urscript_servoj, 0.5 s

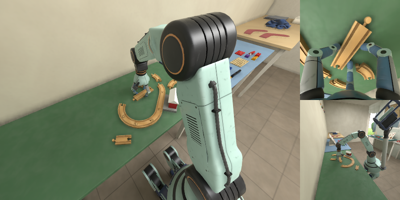R joints 12 14 94 3 58 -18, 502 -98 15, 1 -1 -100, 100 8 1, 58, tips 0 -36 147, 32 19 147, -32 19 146. Torso joints 24. Base. Camera 84 163 504, 52 -40 -76, -61 -79 0
servoj([0.2069, 0.2519, 1.6346, 0.0534, 1.0078, -0.3088])
rq_move(151)
set_thumb([0.000, -0.036, 0.147])
set_index([0.032, 0.019, 0.147])
set_middle([-0.032, 0.019, 0.146])
set_torso([0.024])
set_base([0.000, 0.000, 0.0000])

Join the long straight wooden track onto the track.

rq_move(165)
set_thumb([0.000, -0.035, 0.147])
set_index([0.024, 0.013, 0.147])
set_middle([-0.032, 0.018, 0.147])
set_base([0.000, 0.000, 0.0001])
